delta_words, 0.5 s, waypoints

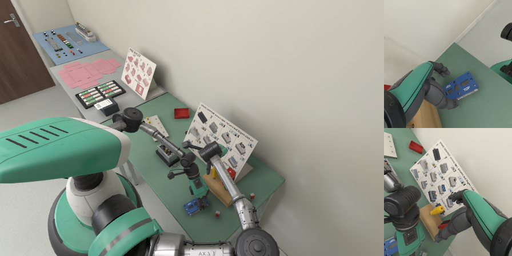R 83 762 569, 0 100 0, 37 0 93, 96, tips 15 -12 123, 21 106 124, 4 106 125, -13 107 122, -28 104 102. L 14 977 497, -1 100 1, -51 -1 86, 71, tips 15 -4 124, 23 -90 125, 6 -90 125, -10 -40 66, -21 -39 60. Base. Camera 1036, -1 70 72, 100 1 0

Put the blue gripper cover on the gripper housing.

R left 1 cw 1t500500500i500500500r500500500 L right 1 down 14 near 2 tipaway 0 close 1t500500500i500500500m500500500r500500500l500500500 B500500500
